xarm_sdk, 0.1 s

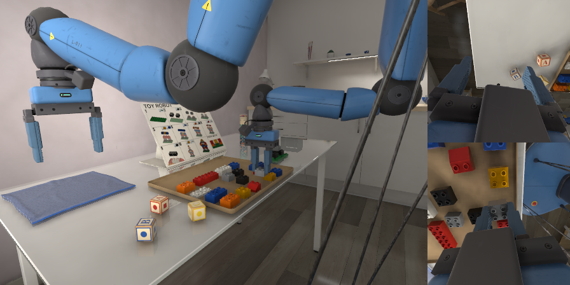R 386 -118 56, 0 0 -100, -98 -20 0, 30. L 508 373 183, 0 0 -100, 0 -100 0, 94. Base. Camera -17 484 276, 70 -69 -19, -70 -71 -3
right.set_servo_cartesian([386.1, -117.7, 55.6, -180.0, 0.0, -78.6])
right.set_gripper_position(274)
left.set_servo_cartesian([508.4, 372.7, 182.6, 180.0, 0.0, 0.0])
left.set_gripper_position(850)
base.move(0.0, 0.0, 0.0)

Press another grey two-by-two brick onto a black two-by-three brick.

right.set_servo_cartesian([404.6, -152.8, 72.3, -180.0, 0.0, -79.2])
right.set_gripper_position(12)
left.set_servo_cartesian([508.6, 372.5, 182.7, 180.0, 0.0, 0.0])
